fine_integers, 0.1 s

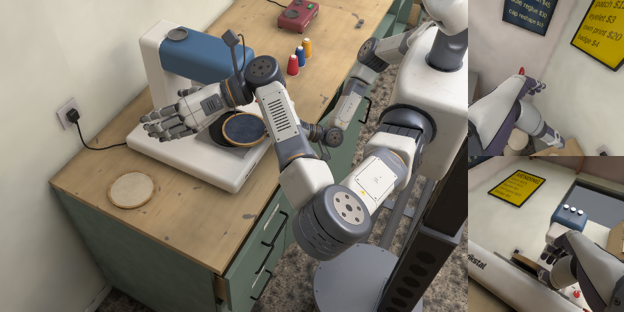R 491 -17 95, 85 44 -28, 23 17 96, 15, tips 15 33 122, 20 64 125, 4 62 124, -12 61 121, -28 62 110. L 524 424 564, 88 0 -48, -5 -99 -10, 96, tips 15 12 123, 21 -106 124, 4 -106 125, -13 -107 122, -28 -104 102. Camera 35 938 1203, 35 -55 -76, -87 -50 -4
49084,-1743,9497,10590,18176,13232,1516,1547,3279,12224,2032,6389,12497,389,6202,12370,-1231,6075,12055,-2773,6224,10963,52370,42402,56438,-26424,1486,-15749,9600,1501,1196,12309,2112,-10565,12424,395,-10619,12530,-1257,-10690,12154,-2816,-10438,10221

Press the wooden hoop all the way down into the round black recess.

48842,-1765,9835,11975,18769,12012,1786,1547,3023,12374,2031,6314,12487,389,6352,12470,-1231,6431,12155,-2773,6781,10963,52363,42424,56435,-26425,1483,-15746,9600,1500,1195,12310,2112,-10563,12425,395,-10616,12531,-1257,-10692,12153,-2816,-10437,10222
